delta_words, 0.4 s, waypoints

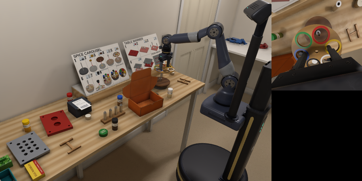R 258 708 1587, 1 100 1, 75 -1 66, 71. Base. Camera 902, 2 50 86, 100 -5 0

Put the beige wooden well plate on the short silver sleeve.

R left 12 down 24 away 48 ccw 3 close 11
